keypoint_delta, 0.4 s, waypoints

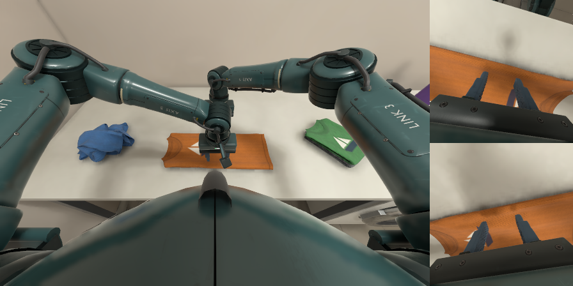R 14 440 426, 0 100 -10, 100 0 0, 56. L 8 442 278, 0 100 9, -100 0 -1, 53. Base. Head 0 52. Camera 1305, 0 79 62, 100 0 0

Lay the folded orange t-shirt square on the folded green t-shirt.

R498543502501500500501500500 L499541498500501500500501500 B500500500 E500500
